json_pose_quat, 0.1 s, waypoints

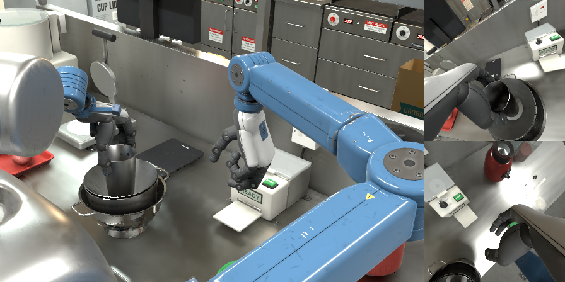R 686 100 267, -16 62 -77, 20 -74 -64, 50, tips 21 31 177, 34 102 178, 9 102 178, -14 57 93, -31 55 84. L 578 390 219, 2 -6 -100, -92 -39 0, 82, tips 21 -14 177, 34 -119 178, 9 -116 178, -14 -61 79, -31 -60 72. Camera -124 -545 906, 67 57 -48, 66 -75 2
{"right": {"position": [0.686, 0.100, 0.267], "rotation": [0.338, -0.932, -0.125, 0.041], "gripper": 0.050, "thumb": [0.021, 0.031, 0.177], "index": [0.034, 0.102, 0.178], "middle": [0.009, 0.102, 0.178], "ring": [-0.014, 0.057, 0.093], "little": [-0.031, 0.055, 0.084]}, "left": {"position": [0.578, 0.390, 0.219], "rotation": [0.021, 0.834, -0.551, 0.027], "gripper": 0.082, "thumb": [0.021, -0.014, 0.177], "index": [0.034, -0.119, 0.178], "middle": [0.009, -0.116, 0.178], "ring": [-0.014, -0.061, 0.079], "little": [-0.031, -0.060, 0.072]}}

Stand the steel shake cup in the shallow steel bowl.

{"right": {"position": [0.685, 0.100, 0.267], "rotation": [0.341, -0.931, -0.124, 0.041], "thumb": [0.021, 0.031, 0.176], "little": [-0.030, 0.055, 0.084]}, "left": {"rotation": [0.020, 0.831, -0.555, 0.024], "gripper": 0.085, "thumb": [0.022, -0.012, 0.177], "index": [0.034, -0.121, 0.178], "middle": [0.009, -0.118, 0.178], "ring": [-0.014, -0.062, 0.079], "little": [-0.030, -0.059, 0.073]}}
